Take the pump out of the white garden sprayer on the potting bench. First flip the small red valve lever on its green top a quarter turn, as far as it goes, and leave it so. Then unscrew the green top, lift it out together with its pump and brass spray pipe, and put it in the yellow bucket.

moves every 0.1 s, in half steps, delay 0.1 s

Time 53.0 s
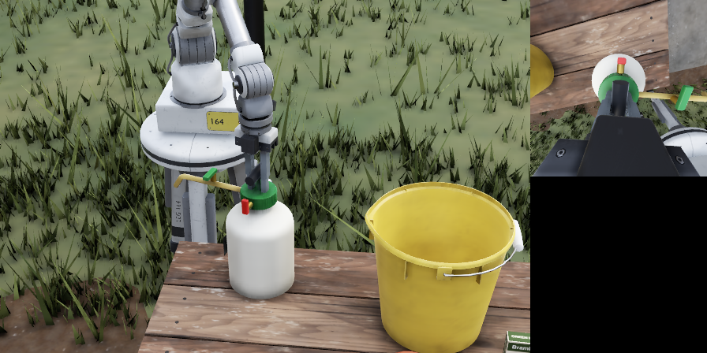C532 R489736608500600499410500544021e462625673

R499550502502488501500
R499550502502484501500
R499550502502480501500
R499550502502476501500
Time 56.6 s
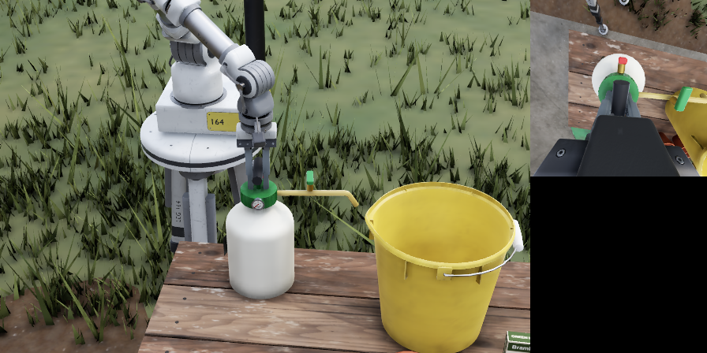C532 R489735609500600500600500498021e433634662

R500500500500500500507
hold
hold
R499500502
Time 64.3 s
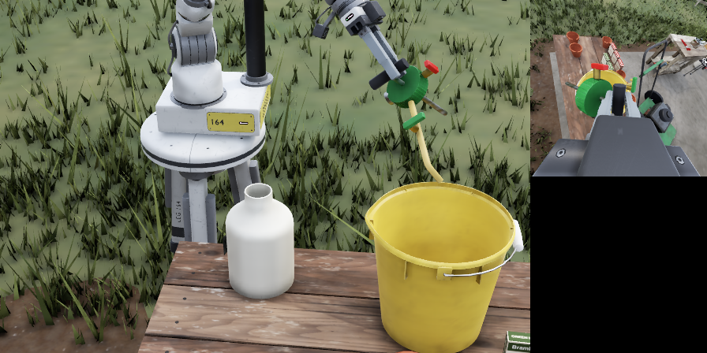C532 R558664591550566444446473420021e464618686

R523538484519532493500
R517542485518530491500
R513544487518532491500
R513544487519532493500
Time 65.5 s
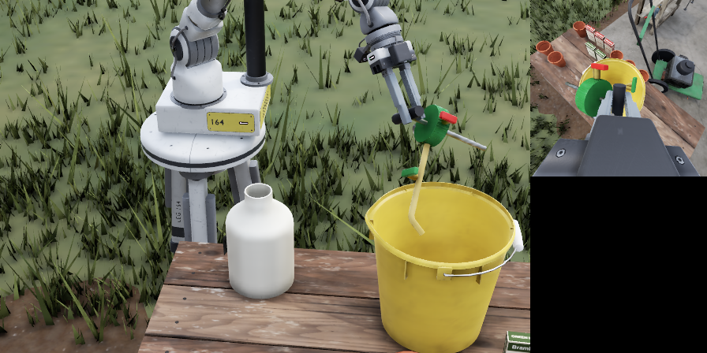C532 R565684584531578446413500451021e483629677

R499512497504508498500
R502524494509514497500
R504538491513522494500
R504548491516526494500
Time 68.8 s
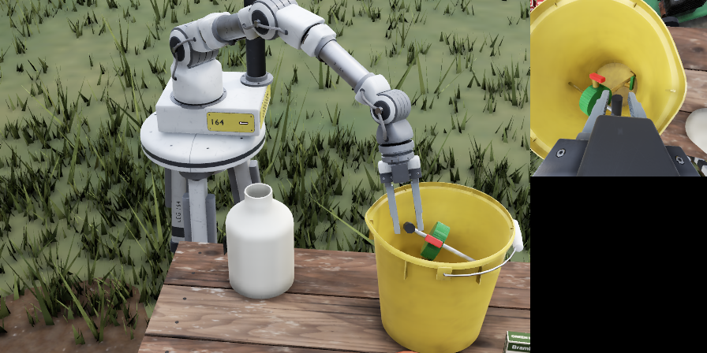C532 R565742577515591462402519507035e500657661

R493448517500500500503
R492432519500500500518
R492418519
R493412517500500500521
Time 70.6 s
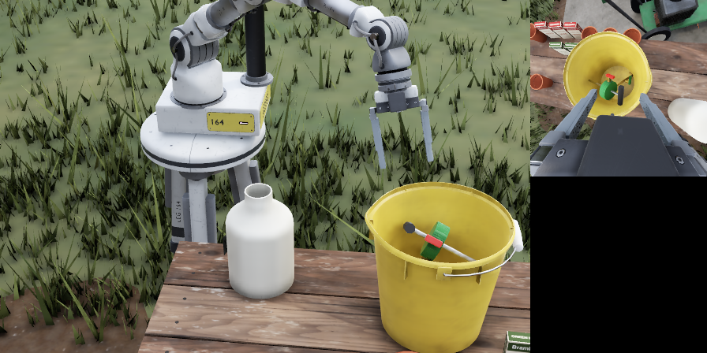C532 R562707583515591462402519507080e494642669

done
